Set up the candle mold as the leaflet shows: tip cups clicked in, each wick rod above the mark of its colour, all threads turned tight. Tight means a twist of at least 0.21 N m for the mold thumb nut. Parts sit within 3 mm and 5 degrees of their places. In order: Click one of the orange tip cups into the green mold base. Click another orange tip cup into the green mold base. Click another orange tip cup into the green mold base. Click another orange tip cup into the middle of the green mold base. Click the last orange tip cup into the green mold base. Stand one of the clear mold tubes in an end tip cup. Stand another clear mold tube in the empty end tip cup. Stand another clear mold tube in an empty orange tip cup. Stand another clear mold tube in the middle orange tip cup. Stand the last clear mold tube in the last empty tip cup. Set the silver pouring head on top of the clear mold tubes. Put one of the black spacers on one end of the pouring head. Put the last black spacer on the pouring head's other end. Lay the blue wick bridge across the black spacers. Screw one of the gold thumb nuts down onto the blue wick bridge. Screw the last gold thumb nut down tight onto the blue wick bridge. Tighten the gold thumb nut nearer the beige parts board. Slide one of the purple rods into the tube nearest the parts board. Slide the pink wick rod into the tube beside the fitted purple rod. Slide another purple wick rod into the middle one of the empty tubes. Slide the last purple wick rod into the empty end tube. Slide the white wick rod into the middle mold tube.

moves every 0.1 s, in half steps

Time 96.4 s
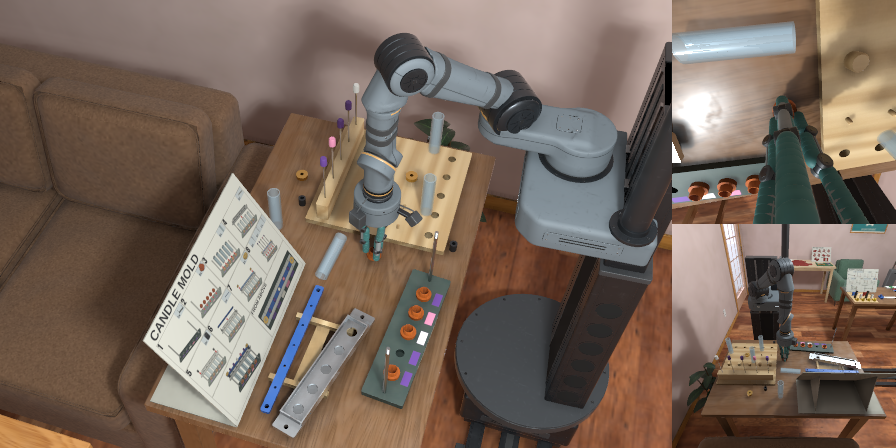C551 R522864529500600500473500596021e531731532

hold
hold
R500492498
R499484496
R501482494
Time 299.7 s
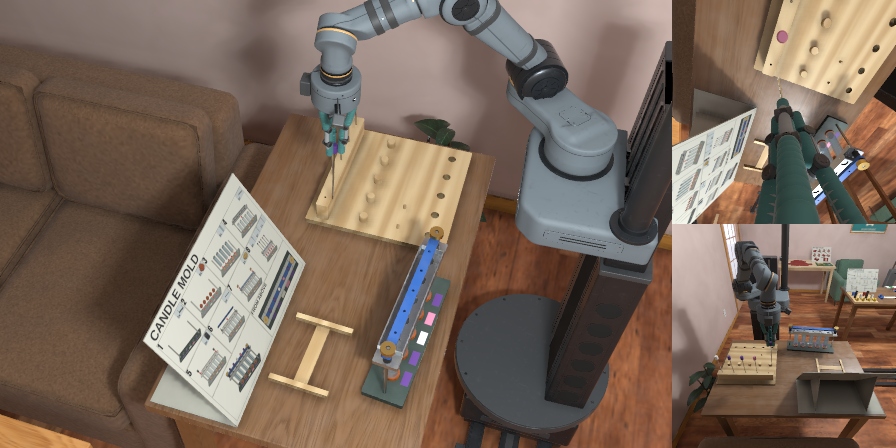C551 R501806553498600500567501574015e557718566

R567460430502468498500
R567462430500468498500
R565464428500470498500
R565462428500470498500
R565460426500468498500
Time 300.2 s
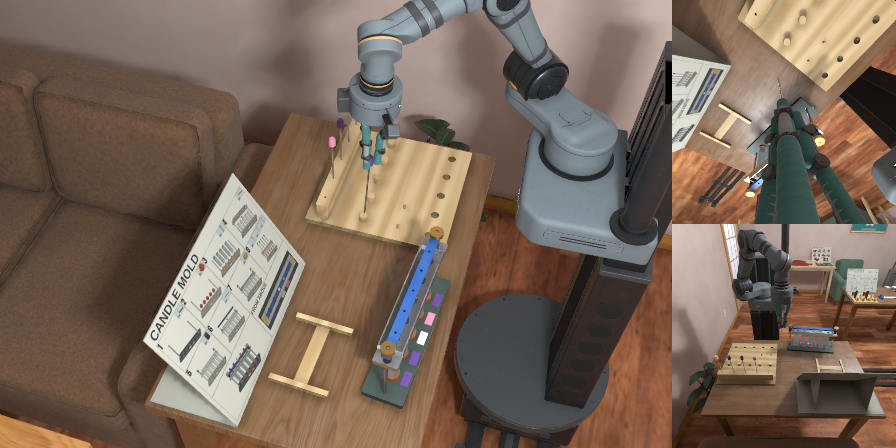C551 R519795534497600500543501590015e572709559

R567462428500468498500
R567462428502470498500
R565462428500470498500
R567462426500468498500
R567462428500468500500
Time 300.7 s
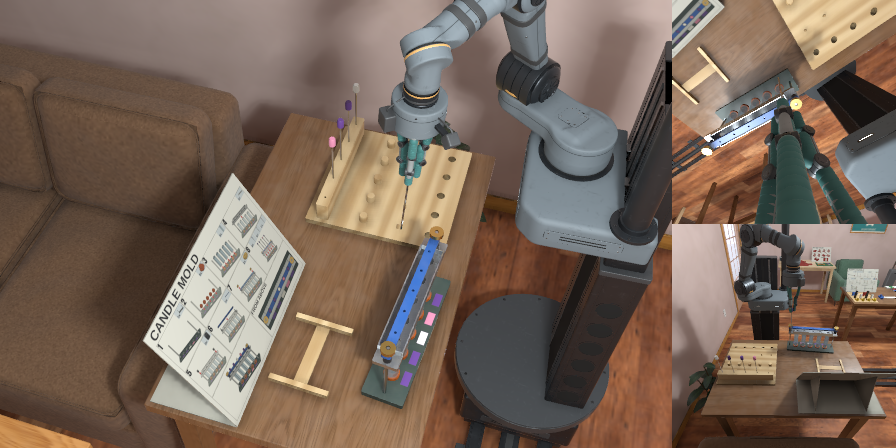C551 R538784514497600500514501599015e581704555

R563462430500470500500
R560468435500472498500
R541486455500482498500
R520506476500490498500
R507510493
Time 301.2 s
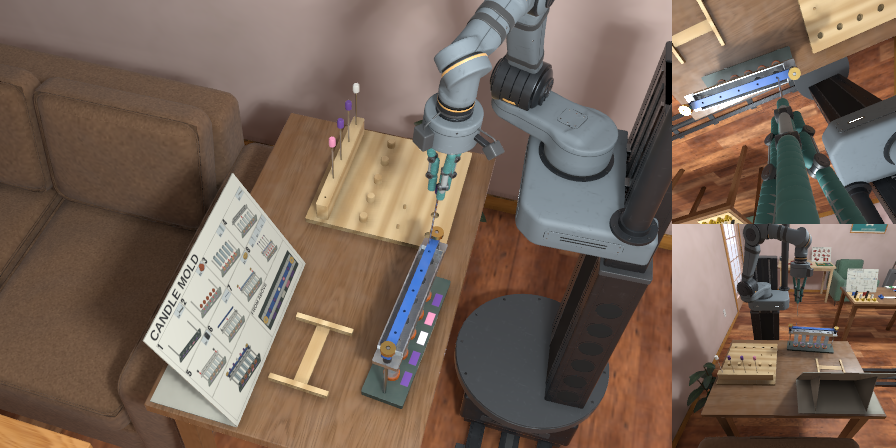C551 R549780501498600500495500600014e584703551

hold
hold
hold
R498502498
R495506497502500498500
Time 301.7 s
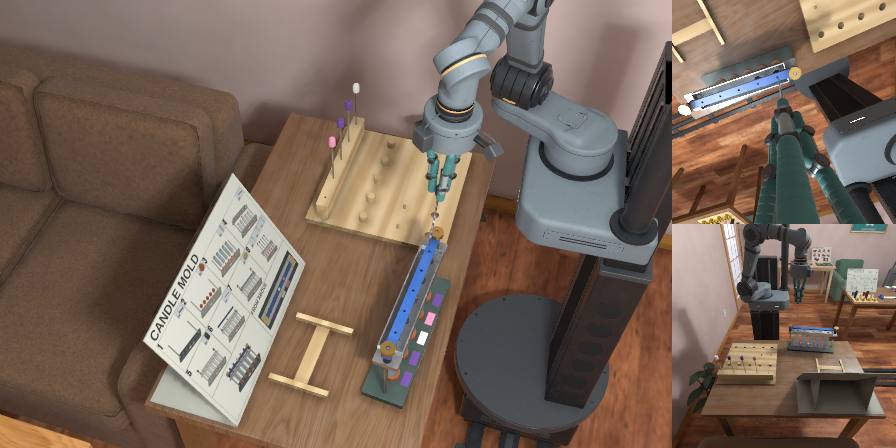C551 R549780501498600499495500600014e584703550

R493508495501500496500
R493510493501500496500
R495508495499500496500
R498510498
R500510500
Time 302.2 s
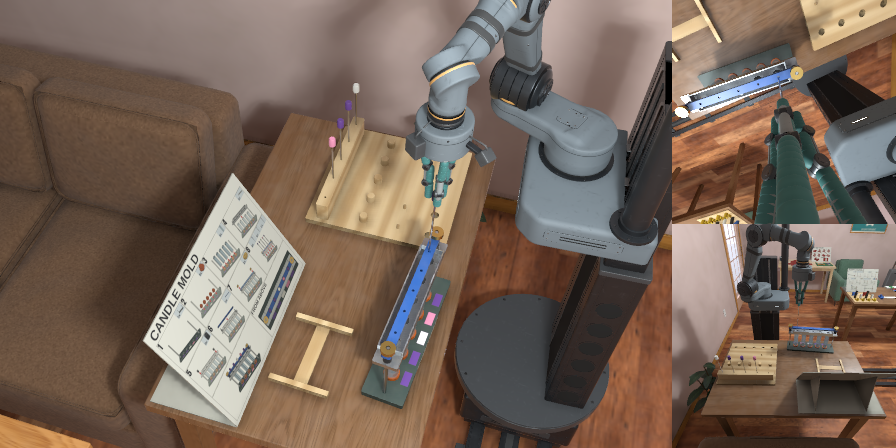C551 R548783500502600500495500600014e581704548

R502510500
R502508500
R500504500
hold
hold
R500524500
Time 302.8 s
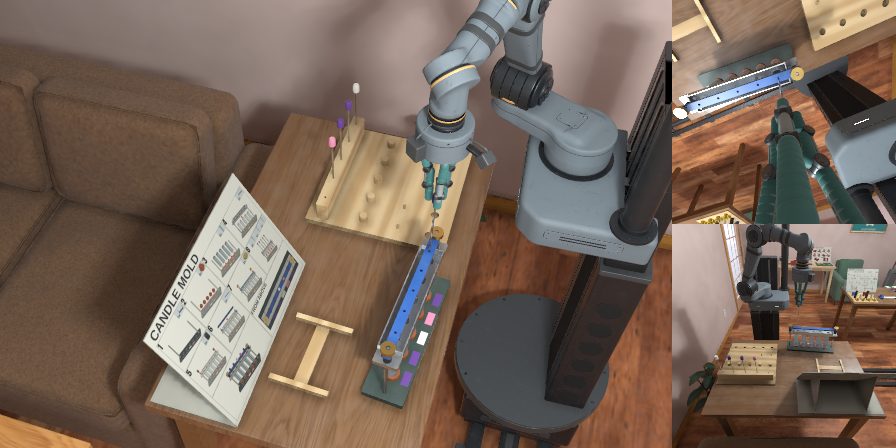C551 R548785500501600500495500600014e581704548

R500548500e501514496
R500558500
R500556500
R500556500
R500556500
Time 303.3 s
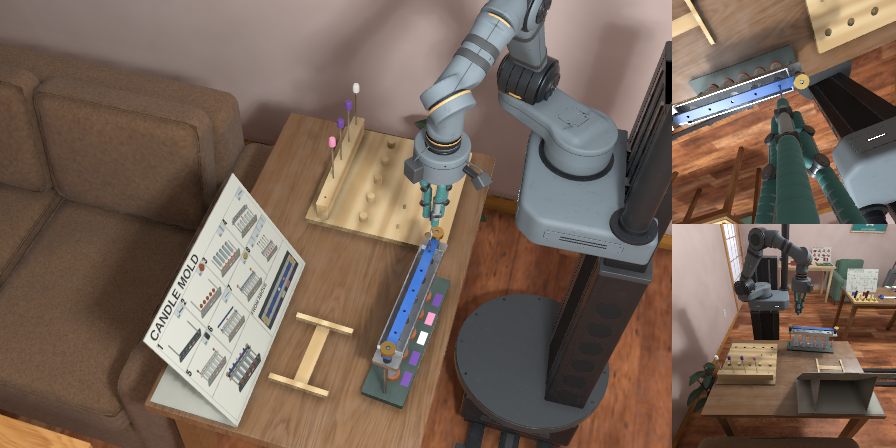C551 R548800500502600500495500600014e580707545

R500556500
R500556500
R500556500
R500556500
R500550500
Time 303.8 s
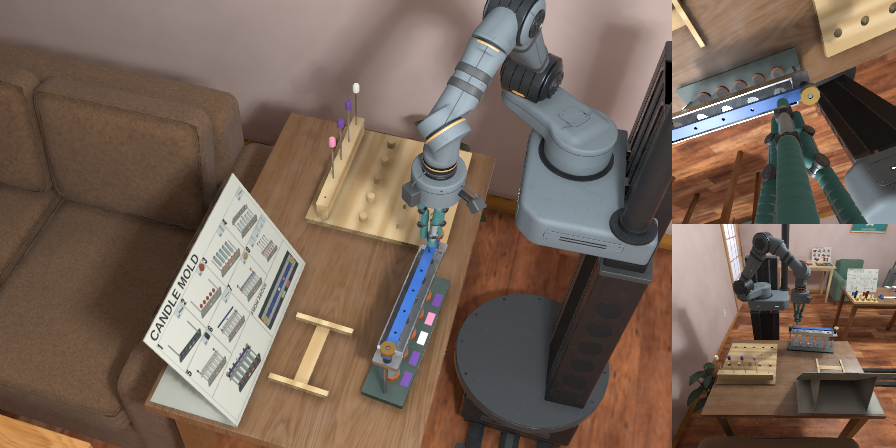C551 R548816500502600500495500600014e577712541

R500542500
R500524500
hold
hold
hold
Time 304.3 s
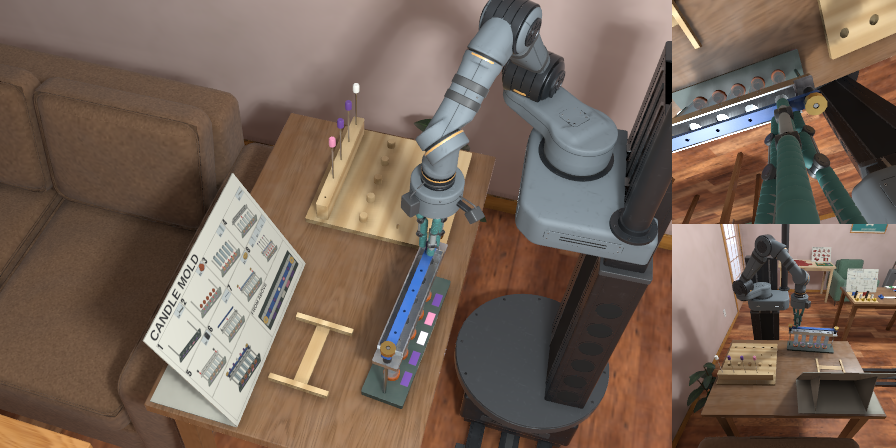C551 R548821500501600500495500600014e576714539

R500502500
R500506500502500500500
R500508500
R500510500
R500512500
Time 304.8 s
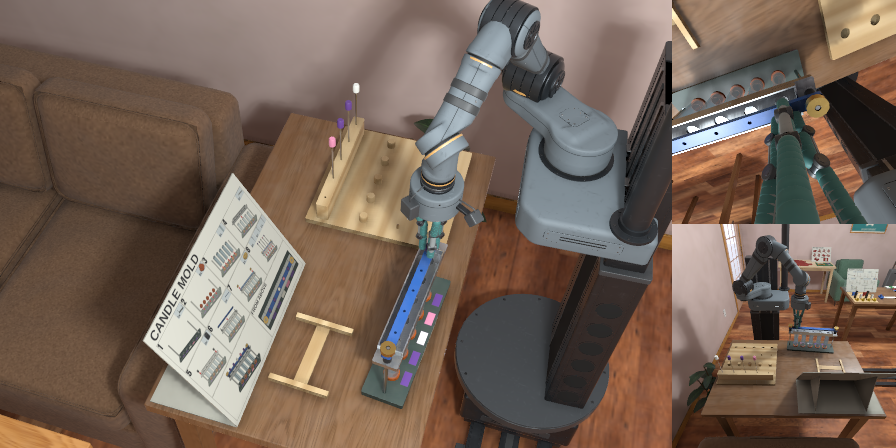C551 R548824500502600500495500600014e575715538

hold
R500500500
hold
hold
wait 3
R500500500500500500510
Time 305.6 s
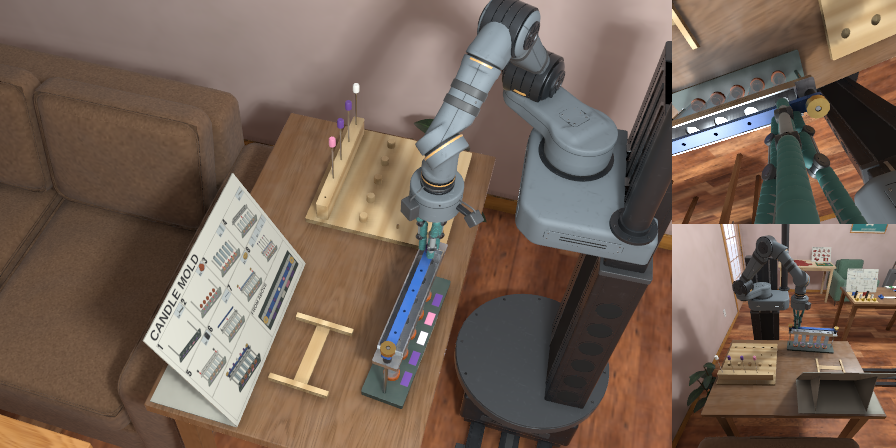C551 R548824500502600500495500600014e575715538

hold
hold
hold
R500498500
R498476502
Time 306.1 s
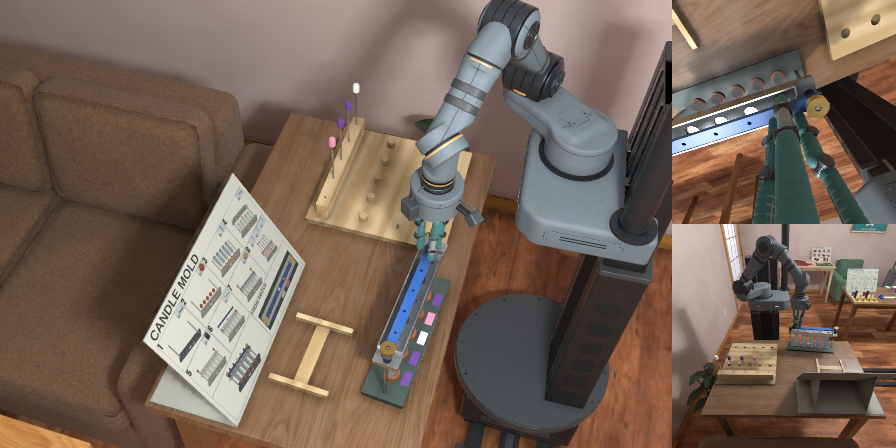C551 R548823500502600500495500600025e575715538

R497450505500500500505
R483450529
R463468559
R449486580500498500500
R443496585
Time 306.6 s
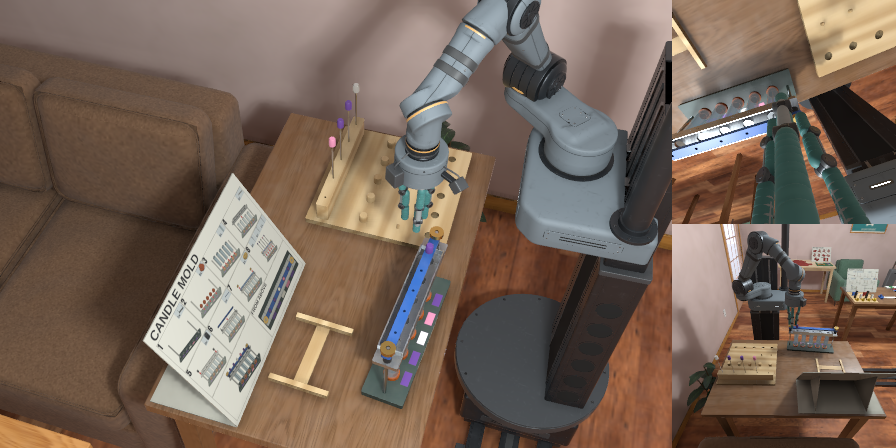C551 R541814511501600500495500600030e576710547

R443500585
R445500584502500502500
R445500584
R445500584502498502500
R444500587
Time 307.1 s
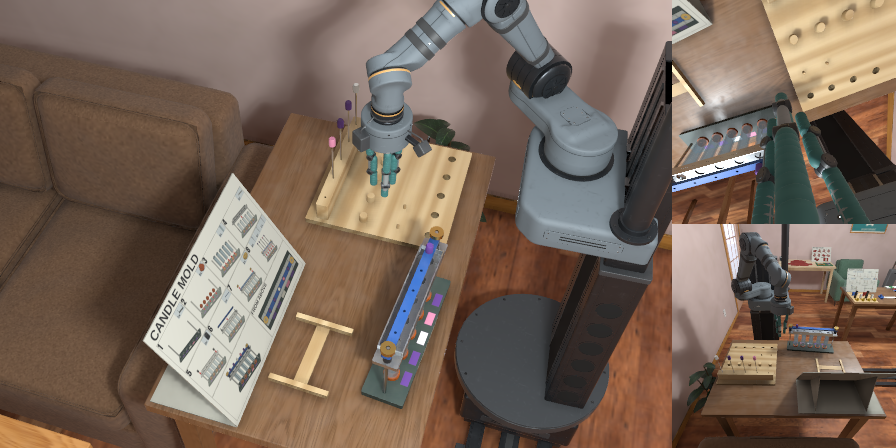C551 R524813537501600500493500600030e571711558

R443500585
R445502584500500502500
R445500584
R445500584
R445500584502498502500
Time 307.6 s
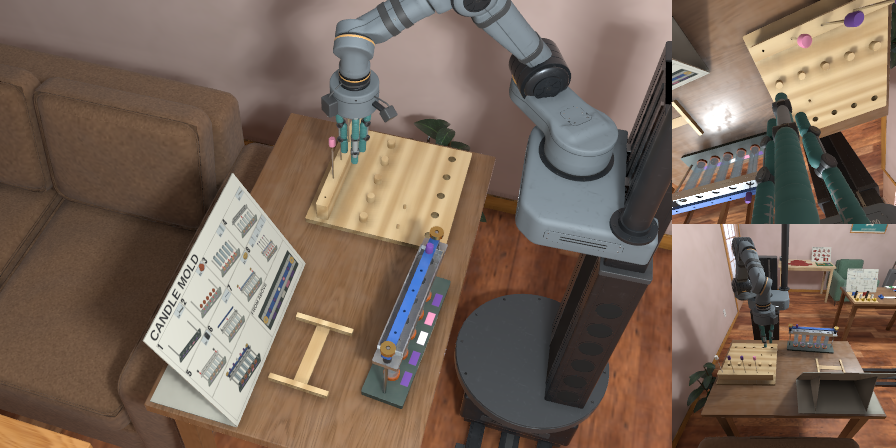C551 R509814561501600499493501600030e562715568

R447500582
R449502580
R462510561501500504500
R477516534
R490512514
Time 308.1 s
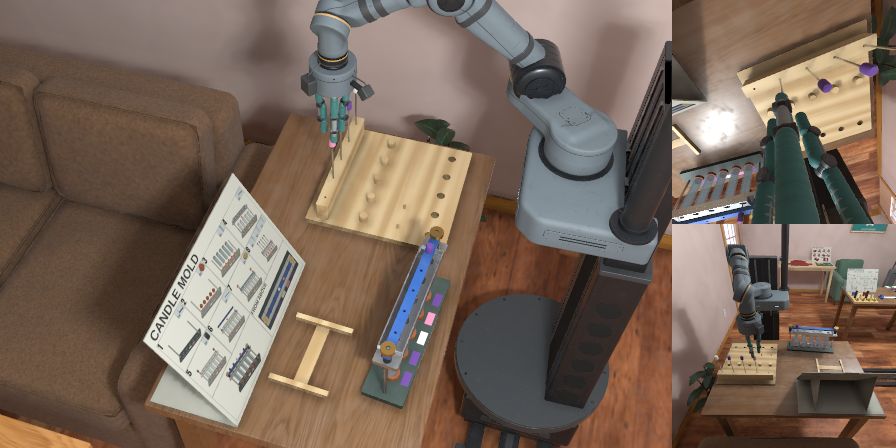C551 R499816576500600499492501600030e554720576

hold
hold
R500500500
hold
R500514502e497514505
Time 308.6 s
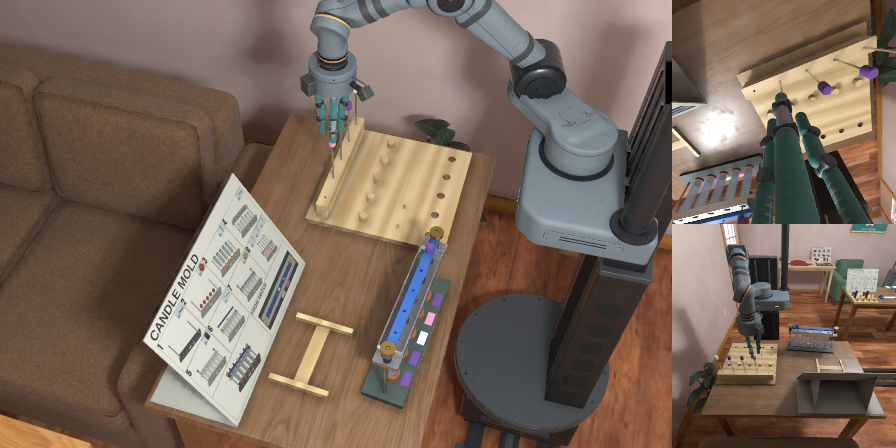C551 R498816576499600500492500600030e553721576

R500530502502500498500
R500536502
R498534500
R500520500
R500506500
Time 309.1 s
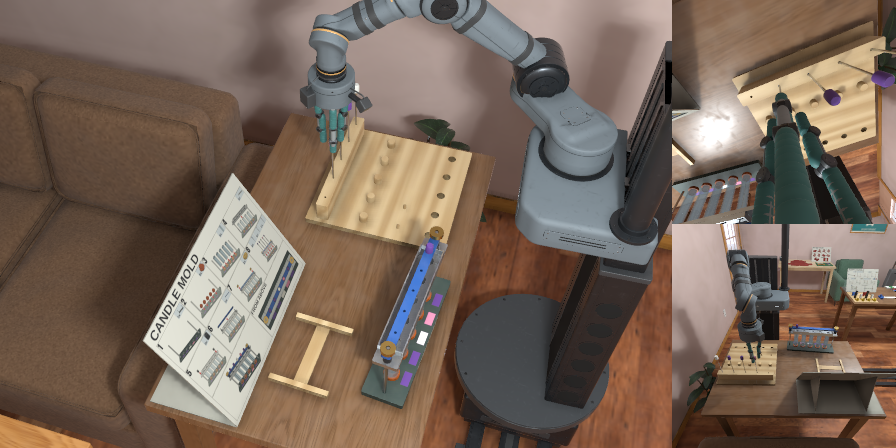C551 R498824577501600500492500600030e551725576

R500500500
R500500500500500502478
hold
hold
hold
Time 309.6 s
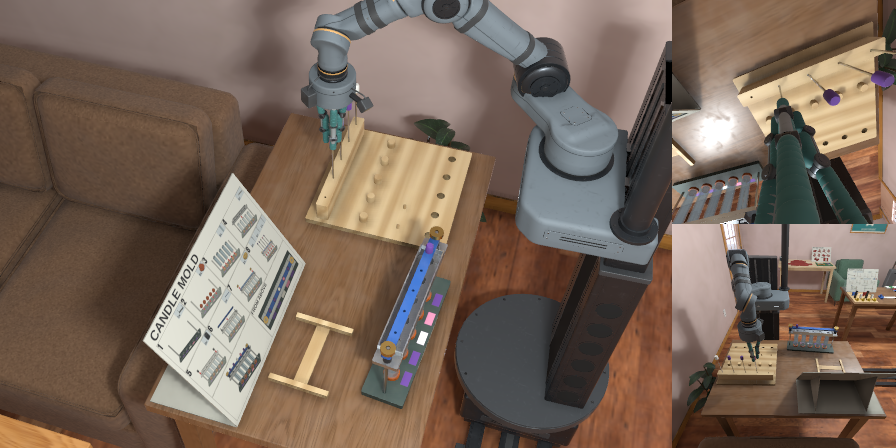C551 R498824577500600501492499600015e552725576

hold
hold
hold
hold
R500468500
R502436498
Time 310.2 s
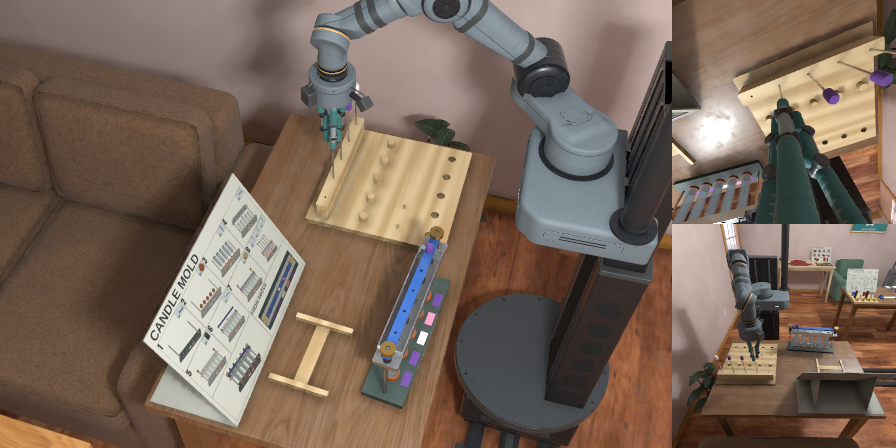C551 R498821577500600500492500600014e552724576

R511426482
R523434458500498498500
R535448431
R543460418
R547466409
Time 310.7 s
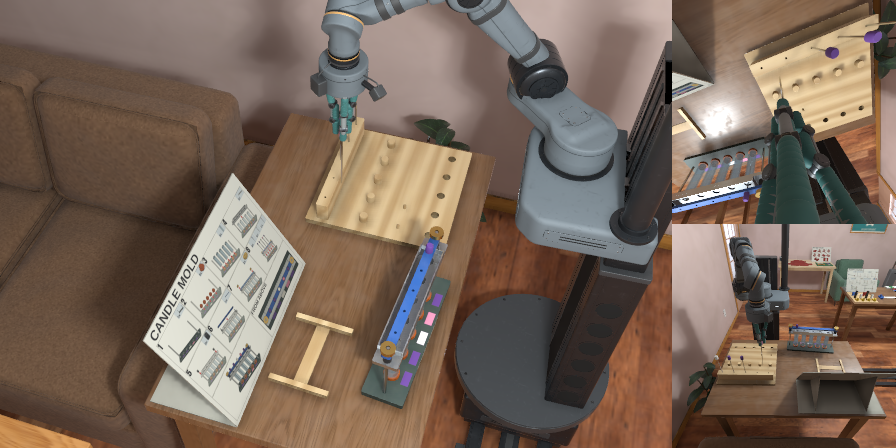C551 R504806566499600501491499600014e561714570

R549466408498498500500
R548466411
R548466413
R548468411
R548468411500498498500
